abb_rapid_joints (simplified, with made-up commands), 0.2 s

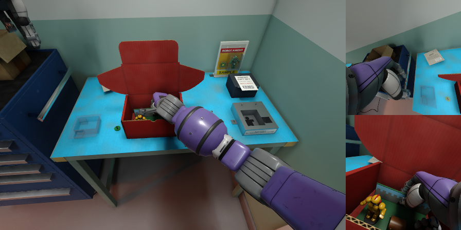R joints 61 10 -47 70 3 -49 59, 651 -3 48, 26 24 -94, 97 -9 24, 0, tips 14 41 123, 23 54 125, 3 54 125, -10 43 56. L joints 133 39 -101 68 80 -84 60, 630 285 371, -12 -8 -99, -84 -52 15, 34, tips 15 -22 124, 23 -71 126, 6 -71 125, -10 -40 66. Torso joints 468. Base. Head -8 47. Camera 147 -11 556, 68 -9 -73, -14 -99 0
T_ROB_R: MoveAbsJ [60.9,9.6,-47.4,70.3,2.7,-48.8,59.0], v10, fine, tool0;
T_ROB_R: g_MoveTo 0.0;
T_ROB_R: Set_thumb [13.5,41.5,123.5];
T_ROB_R: Set_index [23.2,54.4,125.2];
T_ROB_R: Set_middle [3.0,54.5,125.4];
T_ROB_R: Set_ring [-9.9,43.5,56.0];
T_ROB_L: MoveAbsJ [133.1,39.3,-100.9,68.0,80.0,-84.4,59.6], v10, fine, tool0;
T_ROB_L: g_MoveTo 33.9;
T_ROB_L: Set_thumb [15.3,-22.2,124.5];
T_ROB_L: Set_index [23.5,-71.2,125.8];
T_ROB_L: Set_middle [6.2,-71.1,125.3];
T_ROB_L: Set_ring [-10.0,-40.0,65.8];
Set_torso [468.3];
Set_base [0.0,0.0,0.0];
Set_head [-8.0,46.9];

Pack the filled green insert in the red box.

T_ROB_R: MoveAbsJ [61.1,9.5,-47.3,70.0,2.7,-48.6,59.0], v10, fine, tool0;
T_ROB_R: g_MoveTo 0.4;
T_ROB_R: Set_thumb [16.5,66.9,111.1];
T_ROB_R: Set_index [20.6,41.0,119.1];
T_ROB_R: Set_middle [4.8,40.5,118.1];
T_ROB_R: Set_ring [-9.8,43.6,56.0];
T_ROB_L: g_MoveTo 33.7;
T_ROB_L: Set_thumb [15.2,-22.4,124.4];
T_ROB_L: Set_index [23.5,-71.1,125.8];
T_ROB_L: Set_middle [6.2,-71.0,125.3];
T_ROB_L: Set_ring [-10.0,-40.4,65.4];
Set_base [0.2,0.0,0.0];
